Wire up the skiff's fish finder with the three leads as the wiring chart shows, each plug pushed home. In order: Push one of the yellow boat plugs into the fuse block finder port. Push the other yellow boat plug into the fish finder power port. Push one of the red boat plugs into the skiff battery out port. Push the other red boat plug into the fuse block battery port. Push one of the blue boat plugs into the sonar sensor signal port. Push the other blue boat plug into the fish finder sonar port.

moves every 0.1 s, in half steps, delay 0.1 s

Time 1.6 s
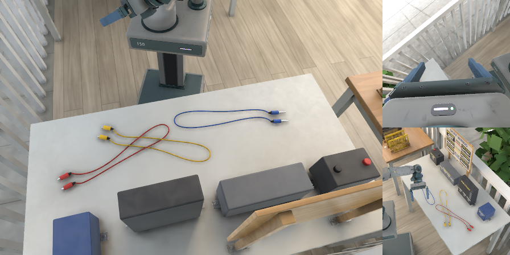C561 R446628414417555513531526591110e469567485

hold
B505500498
B517500495
B534500489
B548499484
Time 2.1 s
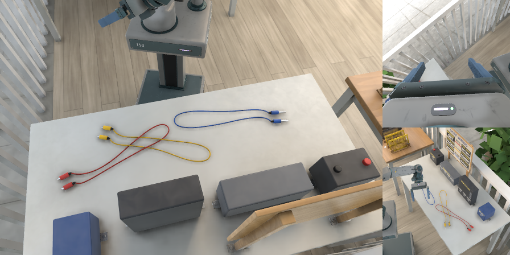C561 R444627411417555513532526591110e469567483

B557499481
B558499482
B553499485
B542499486
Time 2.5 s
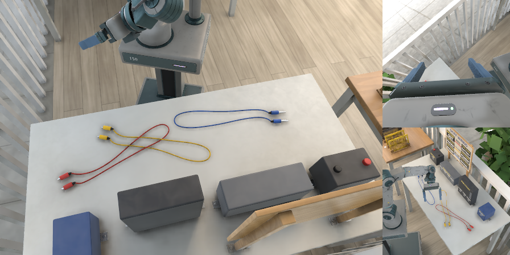C561 R436628389418555517536526590110e464567462

B527500492
hold
hold
hold
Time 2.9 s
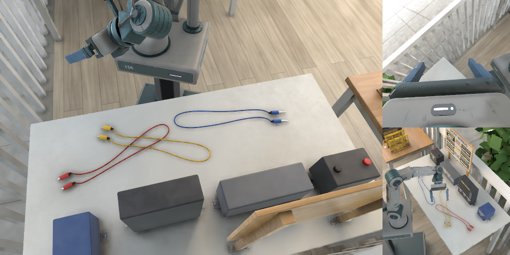C561 R432628380419555519538526589110e461567450

hold
hold
hold
R503522493502498499460
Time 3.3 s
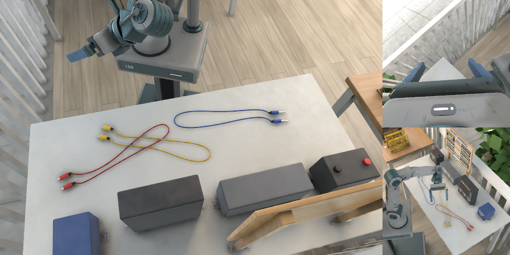C561 R432628381419555519538526589110e461567451

R506548484505496497460
R509574474507494496460
R514588471507492493460
R517602467509492492463
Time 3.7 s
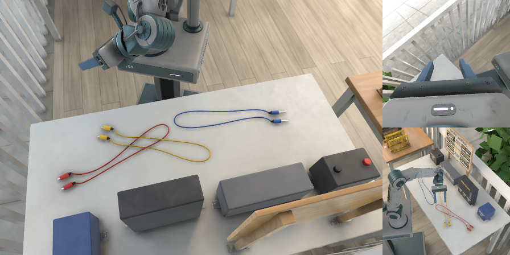C561 R433638378419556518536522591050e459568445

R517608464509492492500
R516612463509490492500
R515610466509490492500
R515610466509490492500
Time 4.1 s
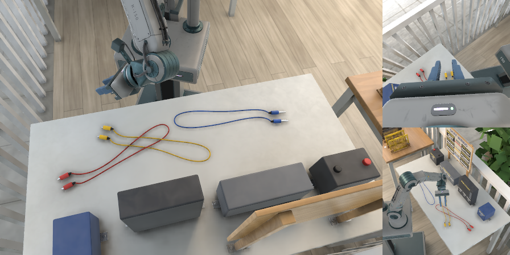C561 R437660370421559517531515594028e454574428

R516610463509490492500e479552411
R514610464509490492500e480558412
R514610467509490492500e484562419
R513604469509490492500e491562426
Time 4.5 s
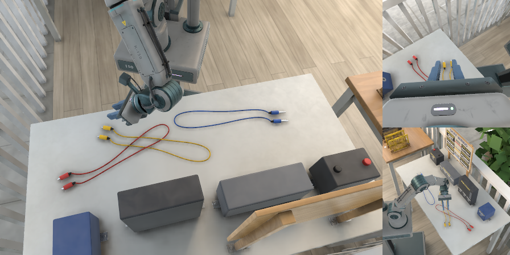C561 R439682363423562516526507596028e450584410

R514596471506492491500e494560434
R509580477506494494500
R503564483502494496500
R502546492
